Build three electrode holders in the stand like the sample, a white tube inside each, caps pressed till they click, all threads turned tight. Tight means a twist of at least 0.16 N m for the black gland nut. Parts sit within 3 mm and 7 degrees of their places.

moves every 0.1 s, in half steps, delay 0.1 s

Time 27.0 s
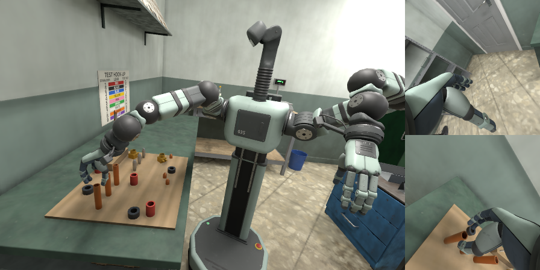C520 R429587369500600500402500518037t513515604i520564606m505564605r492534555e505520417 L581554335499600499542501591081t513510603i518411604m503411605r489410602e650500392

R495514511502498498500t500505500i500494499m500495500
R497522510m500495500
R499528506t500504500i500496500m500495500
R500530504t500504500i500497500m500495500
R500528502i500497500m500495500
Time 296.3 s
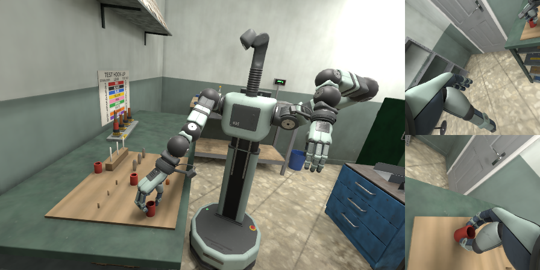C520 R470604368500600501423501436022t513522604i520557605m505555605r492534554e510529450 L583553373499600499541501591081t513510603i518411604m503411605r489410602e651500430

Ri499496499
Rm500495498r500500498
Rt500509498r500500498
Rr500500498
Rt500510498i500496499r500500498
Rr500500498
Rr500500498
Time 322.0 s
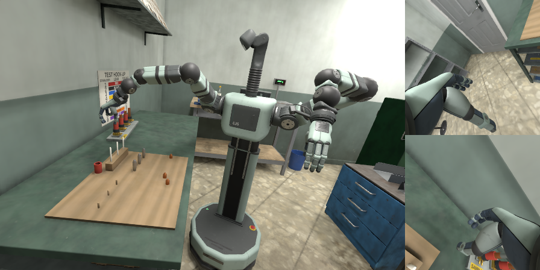C520 R396574458501600500400501509042t512512605i520566605m506567605r492534555e488507465 L583553373500600499541501591081t513510603i518411604m503411605r489410602e651501430

R523524392500506500500
R522524394500508500500
R522526396500508500500
R520532400500506500500
R519554414498506500500
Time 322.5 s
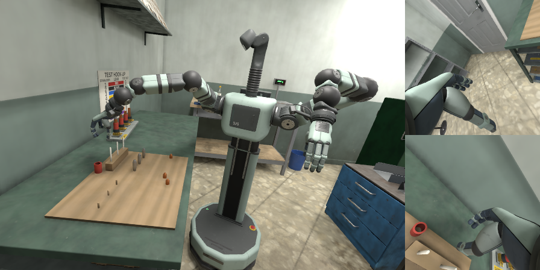C520 R401581432501600500401501515042t512512605i520566605m506567605r492534555e488517460 L583553373499600499541501591081t513510603i518411604m503411605r489410602e651501430

R515574437
R509576461500502500500
R503558482
R502532496
R502510502
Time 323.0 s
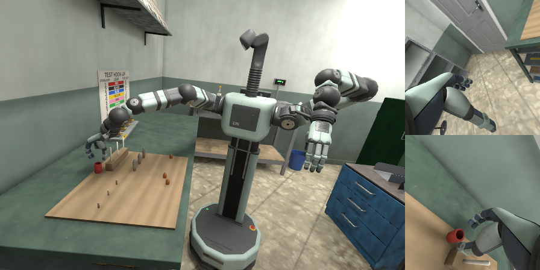C520 R403597419501600500402501518042t512512605i520566605m506567605r492534555e484529458 L583553373500600499541501591081t513510603i518411604m503411605r489410602e651501430

hold
hold
hold
hold
R498498504
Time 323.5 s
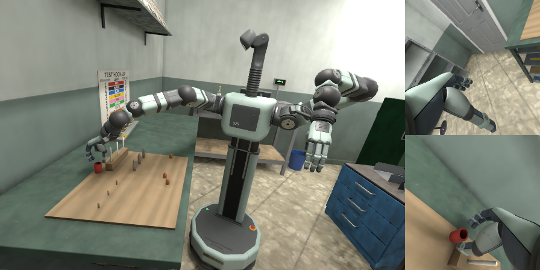C520 R403598419501600500402501518042t512512605i520566605m506567605r492534555e485529457 L583553373499600499541501591081t513510603i518411604m503411605r489410602e651501430

R498498504
hold
hold
R502506502t500502500i500498500m500498500
R502516502500500502500t500505500i500495500m500495500
R502524502t500505500m500495500
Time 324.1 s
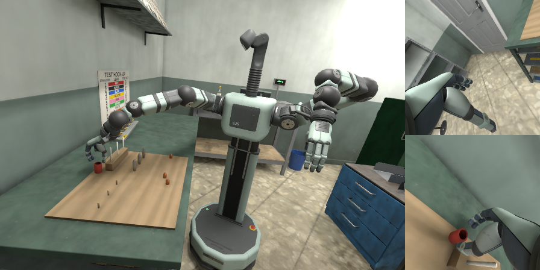C520 R403599419501600500402501518038t513513605i520564605m506565605r492534555e484530457 L583553373499600499541501591081t513510603i518411604m503411605r489410602e651501430

R502526502t500505500i500495500m500495500
R500522504t500505500i500495500m500494500
R500516504t500505500i500495500m500494500
Rt500505500i500495500m500494500
Rt500506500i500495500m500494500
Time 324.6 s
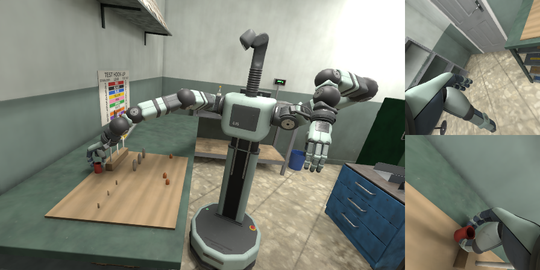C520 R403604419500600500402500518024t513520605i520557605m506556606r492534555e484533457 L583553373500600499541501591081t513510603i518411604m503411605r489410602e651501430

Rt500503499i500499500m500499499
Rt501508498i500498499m500497498r500500499
Rt501512496i499496498m499496497r500500497
Rt501512497i499495498m499494498
Rt501512497i499494498
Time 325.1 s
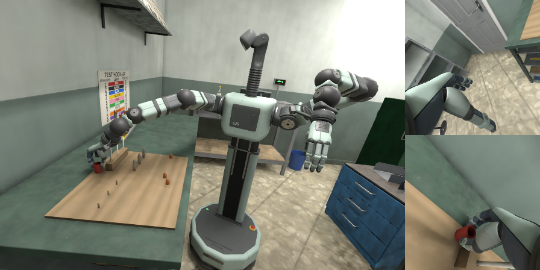C520 R403605419500600500402500518022t513522604i520557605m505556605r492534553e484533457 L583553373499600499541501591081t513510603i518411604m503411605r489410602e651501430

Rr500500498
Rt500511497r500500498
Rr500500498
hold
Rr500500498
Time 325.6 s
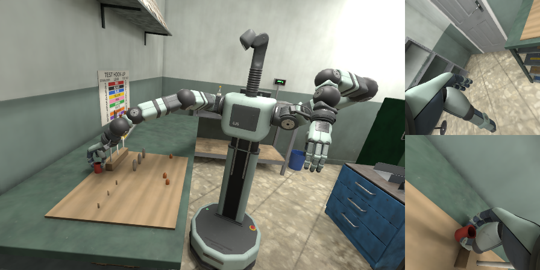C520 R403604419500600500402500518021t513522604i520556605m505555605r492534550e484533457 L583553373499600499541501591081t513510603i518411604m503411605r489410602e651501430

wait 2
R500492502r500501499
R500482502
R502462504
R503440508r500501499
R498420524500502500500e510460505
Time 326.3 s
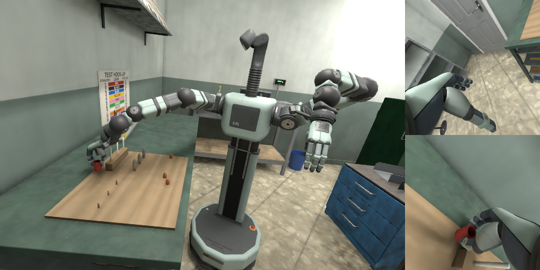C520 R403597419500600500402500518021t513522604i520556605m505555605r492535548e485528457 L583553373500600499541501591081t513510603i518411604m503411605r489410602e651501430

R494410549500504500500
R488426575500506500500
R484446596500506500500
R483462608500506498500
R481466610500506500500
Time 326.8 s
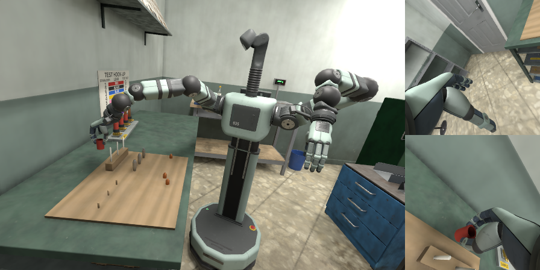C520 R400581436500600500402500522021t513522604i520556605m505555605r492536547e490515460 L583553373499600499541501591081t513510603i518411604m503411605r489410602e651501430

R481466610500506500500
R481466610500506500500
R481466610500506500500
R481466610502508500500
R483466608502508500500e480480526
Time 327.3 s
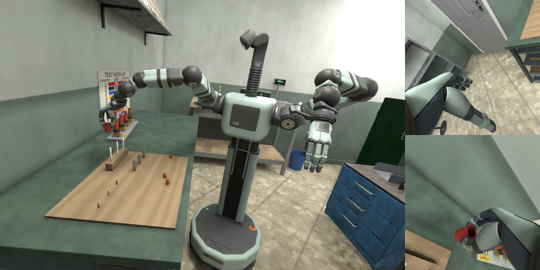C520 R395572464500600500404500527021t513522604i520556605m505555605r492536547e488506466 L583553373499600499541501591081t513510603i518411604m503411605r489410602e651501430

R483466608500506500500e476480528
R481466610500506500500e473478534
R481466610500506500500e469478541
R483466610500506500500e467480545
R483466610500506500500e468480549
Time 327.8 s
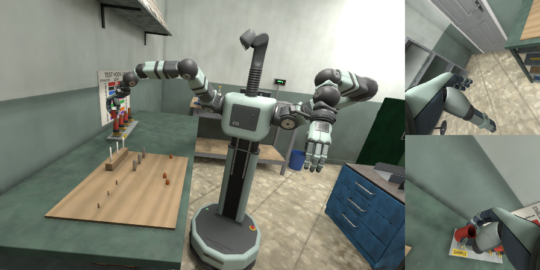C520 R390564492500600500405500532021t512522604i520556605m505555605r492536547e481500476 L583553373500600499541501591081t513510603i518411604m503411605r489410602e651501430

R483468608500508500500e466482551
R481472610500508500500e464486555
R481488610500506500500e460494555
R483504610500506500500e458500556
R481512610500506500500e456506558
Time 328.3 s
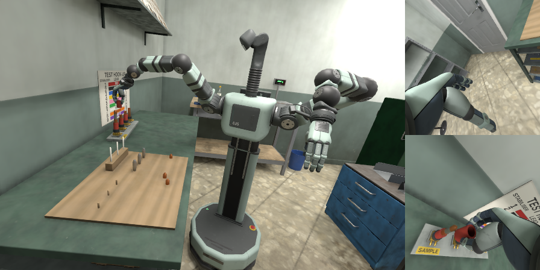C520 R385558521501600500408501538021t512522604i520556605m505555605r492536547e471496491 L583553373499600499541501591081t513510603i518411604m503411605r489410602e651501430

R483516610500506500500
R483518614500506500500
R483516614500508502500
R481516612500508502500
R481516610500506500500
